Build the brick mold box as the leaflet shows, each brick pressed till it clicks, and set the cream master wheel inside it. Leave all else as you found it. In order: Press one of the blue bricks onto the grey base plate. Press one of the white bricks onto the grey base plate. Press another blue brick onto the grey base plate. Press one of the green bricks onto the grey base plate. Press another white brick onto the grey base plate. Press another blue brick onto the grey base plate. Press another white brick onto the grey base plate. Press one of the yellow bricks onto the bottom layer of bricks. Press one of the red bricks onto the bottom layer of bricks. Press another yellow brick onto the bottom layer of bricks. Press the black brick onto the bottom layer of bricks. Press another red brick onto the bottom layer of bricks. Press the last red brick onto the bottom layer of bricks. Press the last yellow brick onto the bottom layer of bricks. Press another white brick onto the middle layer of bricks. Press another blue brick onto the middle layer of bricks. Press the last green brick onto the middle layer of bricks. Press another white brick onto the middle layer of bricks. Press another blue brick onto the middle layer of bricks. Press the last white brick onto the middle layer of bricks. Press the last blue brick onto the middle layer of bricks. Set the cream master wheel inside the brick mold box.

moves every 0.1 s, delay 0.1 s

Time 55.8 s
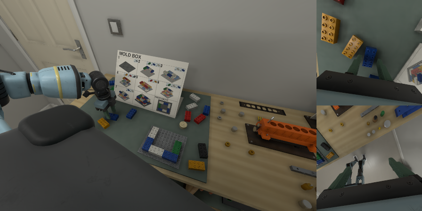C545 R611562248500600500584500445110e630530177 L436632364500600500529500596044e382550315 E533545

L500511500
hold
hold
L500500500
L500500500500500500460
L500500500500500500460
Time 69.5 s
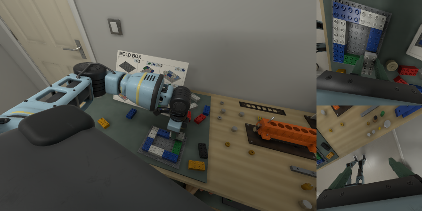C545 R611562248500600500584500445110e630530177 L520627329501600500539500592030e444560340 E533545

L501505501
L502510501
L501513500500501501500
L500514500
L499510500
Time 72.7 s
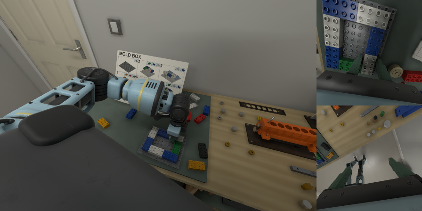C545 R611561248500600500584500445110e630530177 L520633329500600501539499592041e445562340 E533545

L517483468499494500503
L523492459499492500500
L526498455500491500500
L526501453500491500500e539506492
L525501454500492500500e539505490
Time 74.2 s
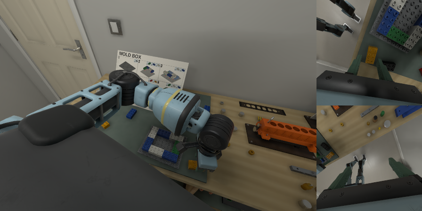C545 R611562248500600500584500445110e630530177 L539625295501600500517500599044e472564335 E533545

L503515503500498500500
L501518501500498500500
L500520500
L499518500
L500513499
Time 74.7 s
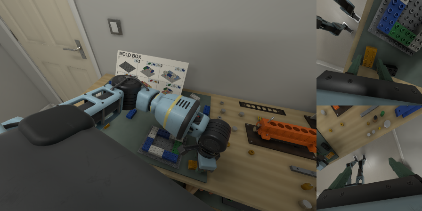C545 R611562248500600500584500445110e630530177 L540633297499600499513501599044e473568333 E533545

L500507500
hold
hold
L500500500501500500460
L500500500501500500460
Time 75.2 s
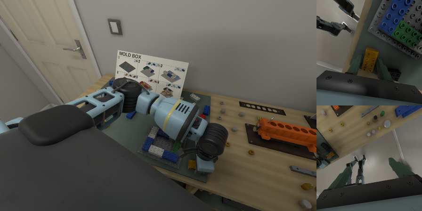C545 R611562248500600500584500445110e630530177 L540637296500600500514501599044e473570332 E533545

L500500500500500500460
L500500500500500500469
hold
hold
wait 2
L500485500
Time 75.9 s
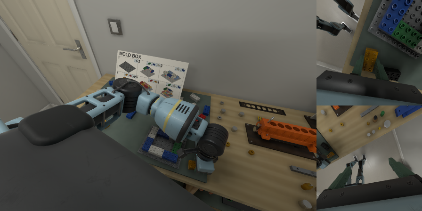C545 R611562248500600500584500445110e630530177 L540637296500600500513500599030e473570332 E533545

L499471501500498500500
L494467504500489500500
L487475506499479500500e487488508
L483484508499471500500e481493508
L481492510500467500500e479499507
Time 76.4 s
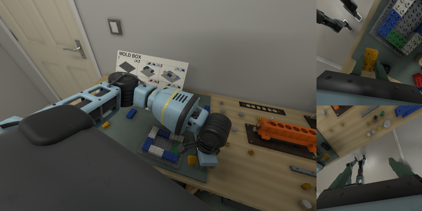C545 R611562248500600500584500445110e630530177 L538625298500600500498500600030e470564335 E533545

L480495510500466500500e477502506
L479496510500465500500e476503505
L480496510500465500500e477502504
L480497510500466500500e477502503
L480496510500466500500e476501503
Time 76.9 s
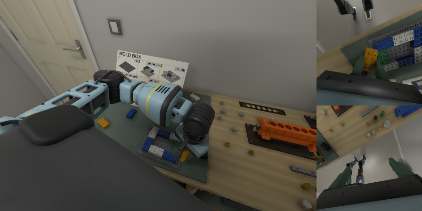C545 R611562248500600500584500445110e630530177 L527622303500600500439500579030e458565338 E533545

L481496510500467500500
L486504507500475500500
L492509504500485500500
L497507502
L499502501501498500500
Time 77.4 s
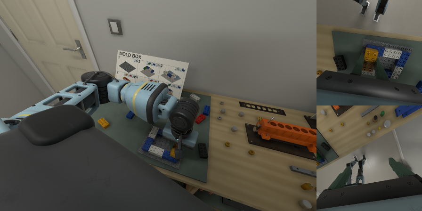C545 R611562248500600500584500445110e630530177 L519622307500600499409501543030e448567339 E533545

L500500500
L500500500500500500500
L500501500
L500505500499500500500
L501510500498500500500
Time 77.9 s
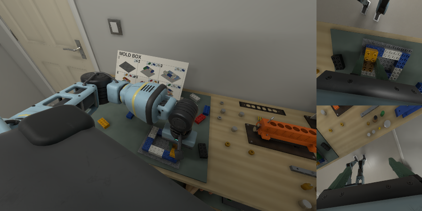C545 R611562248500600500584500445110e630530177 L519623308500600500408500539030e447567339 E533545

L501514500
L500513500
L500509500
L500503500
hold
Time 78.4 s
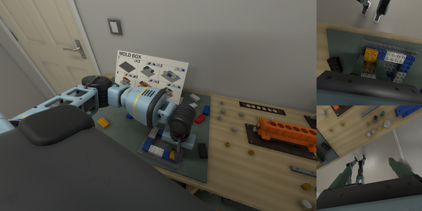C545 R611562248500600500584500445110e630530177 L519629308500600498408501539030e447570338 E533545

hold
L500502500500499500500
L500504500
L500507500
L500509500
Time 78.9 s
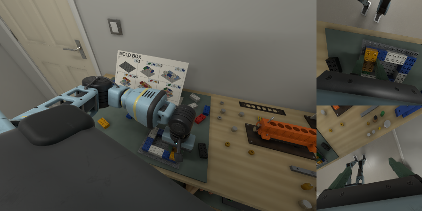C545 R611562248500600500584500445110e630530177 L519630308500600498408501538030e447571338 E533545

L500513500
L500517500500500501500
L500516500
hold
hold
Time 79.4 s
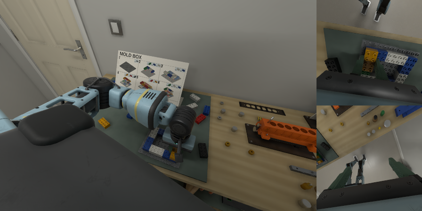C545 R611562248500600500584500445110e630531178 L519631309500600499408500539030e448571338 E533545

hold
L500508500
L500502500499500500511
L500501500
L500499500500500500500
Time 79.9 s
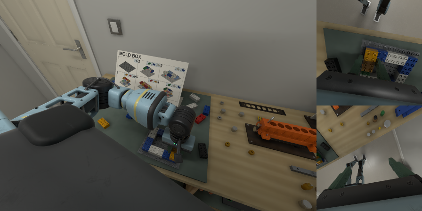C545 R611562248500600499584500445110e630530177 L519631308500600498408500539041e447571337 E533545

hold
hold
hold
hold
L500485500e501489503
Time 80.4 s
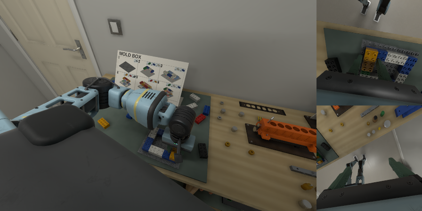C545 R611562248500600500584500445110e630530177 L519631308500600499408500539041e447571338 E533545

L503471503
L513474516500504500500
L524487529500509500500
L531496539500511500500
L533501542500512500500
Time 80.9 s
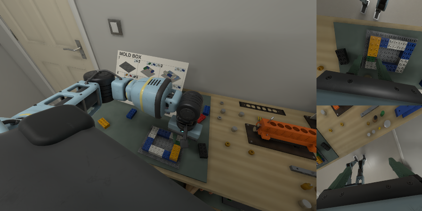C545 R611562248500600500584500445110e630530177 L526621316500600499411500546041e451565339 E533545

L534504543500512500500
L535504542501512500503e530494496
L535504543501512500500e533493494
L534504543501512499500e535495491
L532504540501511499500e536496489
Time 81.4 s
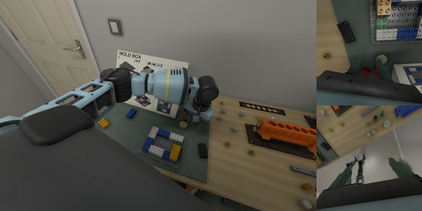C545 R611562248500600500584500445110e630530177 L544623339499600499424500565044e466563337 E533545

L530504538501511499500
L527504533501510500500
L524502529501508500500
L516502519501505500500
hold
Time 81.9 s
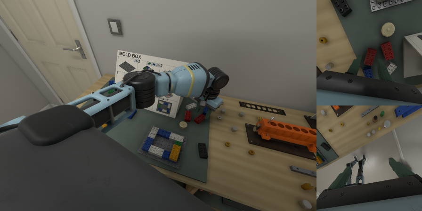C545 R611562248500600500584500445110e630530177 L558625356499600499436500577044e486561328 E533545

L501500502
L499500501501500499500
hold
hold
hold
